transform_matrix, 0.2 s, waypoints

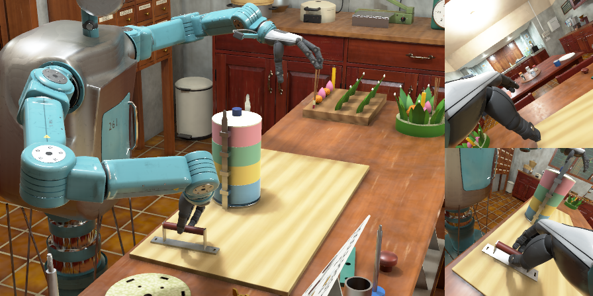R 384 -254 66, -34 6 -94, 16 99 0, 14, tips 15 33 125, 21 61 126, 4 63 125. L 576 264 284, 37 -30 -88, -88 19 -44, 96, tips 15 10 123, 21 -104 125, 4 -104 125. Base. Camera 726 -1499 749, -19 91 -36, 98 20 0
right matrix: -0.927 0.156 -0.341 0.384 0.146 0.988 0.057 -0.254 0.346 0.003 -0.938 0.066; gripper: 0.014; thumb: 0.015 0.033 0.125; index: 0.021 0.061 0.126; middle: 0.004 0.063 0.125
left matrix: -0.294 -0.880 0.374 0.576 -0.937 0.188 -0.295 0.264 0.189 -0.437 -0.879 0.284; gripper: 0.096; thumb: 0.015 0.010 0.123; index: 0.021 -0.104 0.125; middle: 0.004 -0.104 0.125
base: 0.000 0.000 0.000

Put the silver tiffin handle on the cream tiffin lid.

right gripper: 0.000; thumb: 0.015 0.038 0.125; index: 0.021 0.060 0.126; middle: 0.004 0.059 0.125
left thumb: 0.015 0.011 0.123
